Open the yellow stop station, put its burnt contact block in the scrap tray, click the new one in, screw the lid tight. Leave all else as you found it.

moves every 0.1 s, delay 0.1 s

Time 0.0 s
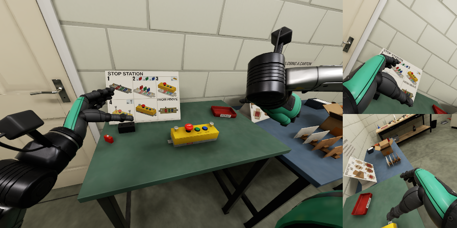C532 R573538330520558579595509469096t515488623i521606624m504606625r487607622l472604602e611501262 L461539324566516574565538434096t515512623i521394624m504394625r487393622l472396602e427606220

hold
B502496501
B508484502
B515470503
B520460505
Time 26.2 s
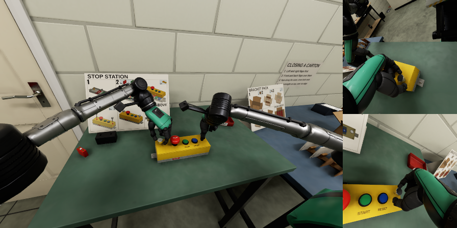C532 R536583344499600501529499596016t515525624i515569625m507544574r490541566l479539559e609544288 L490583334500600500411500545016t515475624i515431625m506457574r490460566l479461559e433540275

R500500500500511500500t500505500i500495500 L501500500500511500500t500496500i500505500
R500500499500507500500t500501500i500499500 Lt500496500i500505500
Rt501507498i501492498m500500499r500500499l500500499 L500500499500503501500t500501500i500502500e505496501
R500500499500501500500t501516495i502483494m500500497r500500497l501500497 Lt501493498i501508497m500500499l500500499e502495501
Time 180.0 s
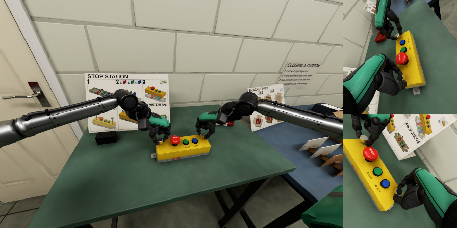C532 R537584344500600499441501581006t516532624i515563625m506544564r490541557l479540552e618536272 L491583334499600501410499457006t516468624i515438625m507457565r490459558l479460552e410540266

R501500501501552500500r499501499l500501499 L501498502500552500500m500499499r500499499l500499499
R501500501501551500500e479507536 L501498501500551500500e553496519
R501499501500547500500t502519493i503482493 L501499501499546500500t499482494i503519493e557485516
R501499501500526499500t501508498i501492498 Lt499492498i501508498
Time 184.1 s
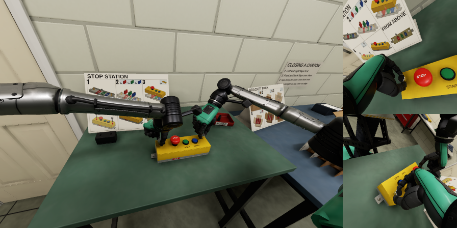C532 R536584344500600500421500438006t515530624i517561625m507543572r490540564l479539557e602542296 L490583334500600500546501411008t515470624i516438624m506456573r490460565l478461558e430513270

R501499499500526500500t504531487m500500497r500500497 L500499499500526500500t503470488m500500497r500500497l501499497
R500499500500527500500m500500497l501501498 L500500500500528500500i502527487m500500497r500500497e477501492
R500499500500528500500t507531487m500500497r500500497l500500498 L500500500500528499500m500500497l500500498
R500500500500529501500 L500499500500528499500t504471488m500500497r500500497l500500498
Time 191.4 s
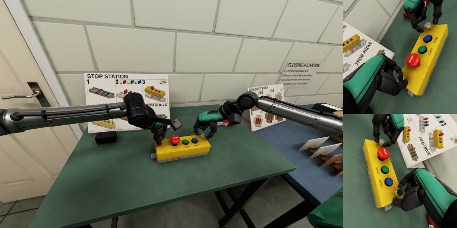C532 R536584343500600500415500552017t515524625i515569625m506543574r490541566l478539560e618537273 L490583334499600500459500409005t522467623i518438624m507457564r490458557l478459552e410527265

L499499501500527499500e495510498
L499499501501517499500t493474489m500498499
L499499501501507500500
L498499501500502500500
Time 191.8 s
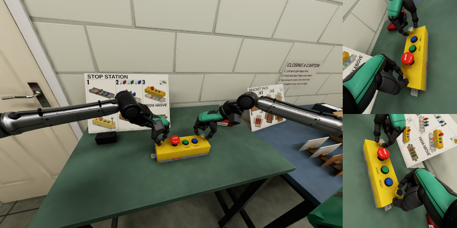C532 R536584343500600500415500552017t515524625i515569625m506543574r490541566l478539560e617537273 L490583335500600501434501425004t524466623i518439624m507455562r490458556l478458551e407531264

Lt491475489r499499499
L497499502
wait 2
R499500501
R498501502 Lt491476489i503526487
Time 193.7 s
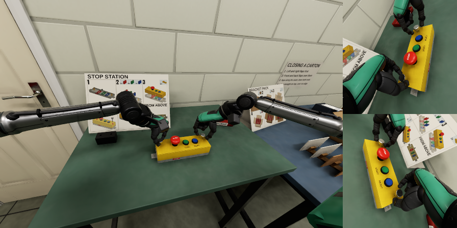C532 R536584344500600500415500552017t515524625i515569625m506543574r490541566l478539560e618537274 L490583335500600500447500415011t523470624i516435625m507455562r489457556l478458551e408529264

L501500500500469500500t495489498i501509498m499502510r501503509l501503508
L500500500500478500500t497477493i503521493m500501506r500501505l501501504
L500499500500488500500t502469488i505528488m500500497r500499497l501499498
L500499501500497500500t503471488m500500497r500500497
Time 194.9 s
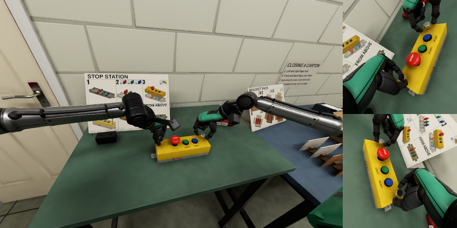C532 R536584344500600500415500552017t515524625i515569625m506543574r490541566l478539560e618537274 L490583335499600501458500409006t521468624i516438624m506457564r490458557l478459552e409527265

L501499502500520499500
L501499501501516499500
Lt494471487m500499500r500499499
hold
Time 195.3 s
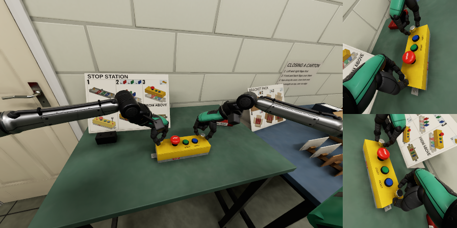C532 R536584344500600500415500552017t515524625i515569625m506543574r490541566l478539560e618537274 L490583335500600500435500424006t523467624i516438624m506456563r490458556l478458551e407531264

L500499501500501500500t493471487
hold
hold
Lt495485495i502514495
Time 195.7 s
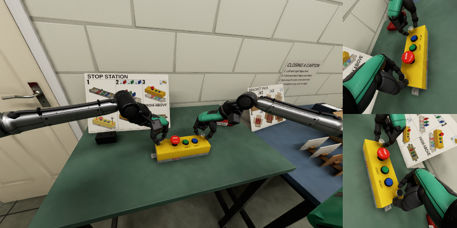C532 R536584344500600500415500552017t515524625i515569625m506543574r490541566l478539560e617537274 L490583335500600501433500425006t523467624i516438624m506455563r490457556l478458551e407531264

Lt500499500i500500501
Lt500501500i500499500
Lt500501500i501498500
Lt499501499i500498499
Lt499502500i500497500
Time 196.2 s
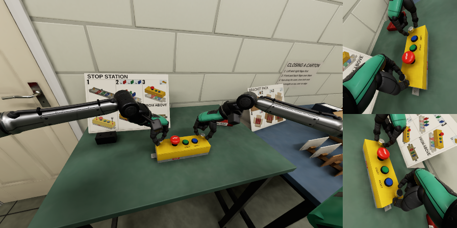C532 R536584344500600500415500552017t515524625i515569625m506543574r490541566l478539560e617537274 L490583335500600501433500426010t524470624i516436625m506455563r490457556l478458551e407531264

Lt499502499i500498500
Lt499502500i500501500
R500493500 L501493500t499501500i500501500
R500481500 L501481500t496503500i499500500m500501504r500501502l500501501
R503470499501500500500 L497469498t494503501i499497501m500501506r500502506l501502505e498484496
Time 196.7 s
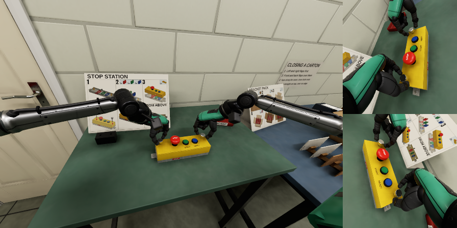C532 R536582344500600500415500552017t515524625i515569625m506543574r490541566l478539560e617537274 L490581335500600501433501426013t523473624i516435625m506455563r490457556l478458551e407531264

R508463498502501500500 L492464494501499500500r500501504l500502504
R518465497506503500500t501498500i500503500 L484465489506497499500t496504501i500495501m500499504r500503505l501501506
R530472495511505500500e512497467 L473473483511493497500m500499504r500502504
R538478494515507499500t500495500i499504500e514498454 L466479478515491495500t498504500i500495500m500500502l501500504
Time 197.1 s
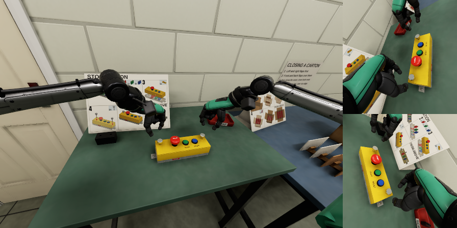C532 R541568343500600507416496555018t515524625i515570625m506544574r490541566l478539560e619535270 L485567332501600507436506424019t517477625i515430626m507455569r490460562l478461556e403524260

R541482494517508499500i500503500e512499447 L464483475516491495500m500500502r500500502l500500502
R538485494515507499500t500496500i500503500e508498450 L467485477514492496500t499503500i500497500m500500502r500500502
R532489495512505499500e503500461 L473489482511494497500r500499501
R521493498508503499500e501502475 L482493490507496498500r500499501
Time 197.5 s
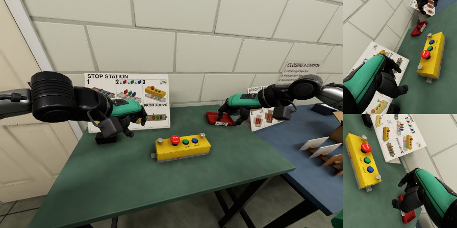C532 R558560342503596529423483561025t515519625i515574625m506544574r490541566l478539560e624534250 L471559324505595530447528420025t515480625i515426626m507455572r490461565l478461559e387524242

R509498500 L492498496m500501502r500499501
hold
hold
hold
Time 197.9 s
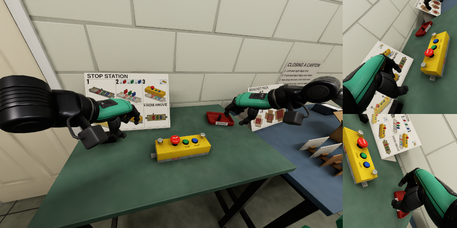C532 R562559342504594534423481561026t515519625i515575625m506544574r490541566l478539560e624535242 L467558322506594534449532420025t515481625i515425626m507456574r490460566l478461559e383525235

hold
R500499500
hold
hold
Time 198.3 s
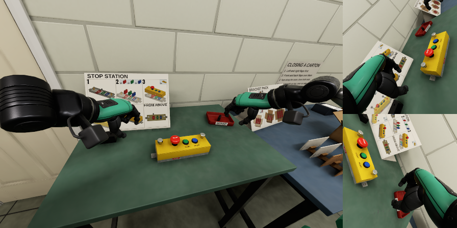C532 R562559342504594534423481562026t515519625i515575625m506544574r490541566l478539560e624535243 L467558322506594534449532420025t515481625i515425626m507456574r490460566l478461559e383525236

hold
hold
hold
hold
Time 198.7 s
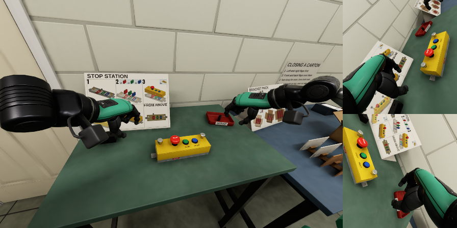C532 R562559342504594534423481562026t515519625i515575625m506544574r490541566l478539560e624535243 L467558322506594534449532420025t515481625i515425626m507456574r490460566l478461559e383525236

hold
hold
hold
hold
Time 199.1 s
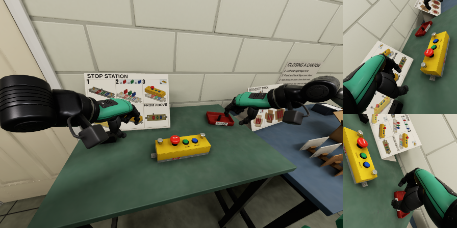C532 R562559342504594534423481562026t515519625i515575625m506544574r490541566l478539560e624535243 L467558322506594534449532420025t515481625i515425626m507456574r490460566l478461559e383525236

done
